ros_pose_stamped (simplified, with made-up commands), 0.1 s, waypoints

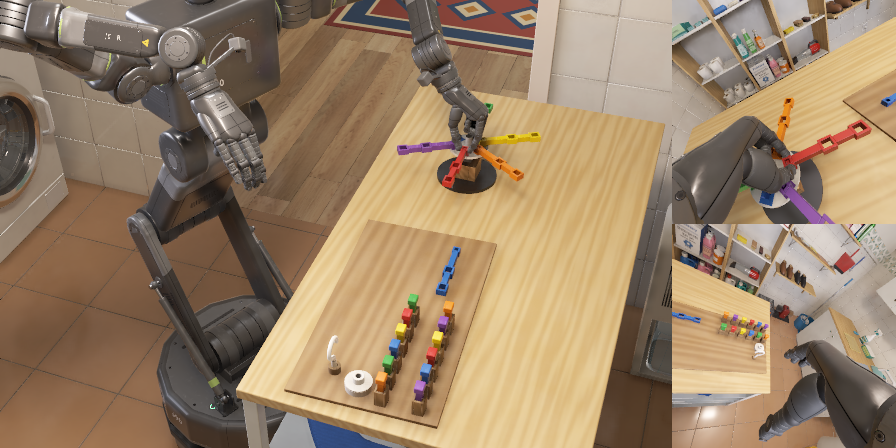R 432 -256 378, 0 0 -100, 100 0 0, 96, tips 15 -12 123, 21 106 124, 4 106 125, -13 107 122, -28 104 102. L 427 370 106, 11 -21 -97, -91 -42 -1, 3, tips 16 -34 124, 16 -59 125, 7 -45 63, -10 -43 56, -22 -42 51. Base. Camera 1574 -1040 1352, -58 51 -63, 68 73 -3
right_pose: {position: {x: 0.4317, y: -0.2562, z: 0.3779}, orientation: {x: -0.707, y: -0.707, z: 0.001, w: 0.001}}
right_gripper: {position: 0.0960}
right_thumb: {thumb_x: 0.0149, thumb_y: -0.0120, thumb_z: 0.1231}
right_index: {index_x: 0.0211, index_y: 0.1056, index_z: 0.1242}
right_middle: {middle_x: 0.0039, middle_y: 0.1063, middle_z: 0.1253}
right_ring: {ring_x: -0.0126, ring_y: 0.1067, ring_z: 0.1216}
right_little: {little_x: -0.0282, little_y: 0.1044, little_z: 0.1022}
left_pose: {position: {x: 0.4272, y: 0.3700, z: 0.1061}, orientation: {x: 0.837, y: -0.535, z: 0.102, w: 0.060}}
left_gripper: {position: 0.0034}
left_thumb: {thumb_x: 0.0161, thumb_y: -0.0336, thumb_z: 0.1239}
left_index: {index_x: 0.0164, index_y: -0.0588, index_z: 0.1254}
left_middle: {middle_x: 0.0067, middle_y: -0.0453, middle_z: 0.0628}
left_ring: {ring_x: -0.0100, ring_y: -0.0428, ring_z: 0.0557}
left_little: {little_x: -0.0217, little_y: -0.0416, little_z: 0.0512}
base: {forward: 0.0000, left: 0.0000, turn_left: 0.000}

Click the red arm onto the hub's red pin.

right_pose: {position: {x: 0.4311, y: -0.2566, z: 0.3779}, orientation: {x: -0.708, y: -0.707, z: 0.000, w: 0.000}}
left_pose: {position: {x: 0.4262, y: 0.3684, z: 0.0989}, orientation: {x: 0.837, y: -0.535, z: 0.097, w: 0.055}}
left_gripper: {position: 0.0000}
left_thumb: {thumb_x: 0.0183, thumb_y: -0.0503, thumb_z: 0.1181}
left_index: {index_x: 0.0187, index_y: -0.0429, index_z: 0.1195}
left_middle: {middle_x: 0.0066, middle_y: -0.0454, middle_z: 0.0629}
left_ring: {ring_x: -0.0102, ring_y: -0.0423, ring_z: 0.0560}
left_little: {little_x: -0.0213, little_y: -0.0414, little_z: 0.0518}
base: {forward: 0.0002, left: 0.0005, turn_left: -0.001}
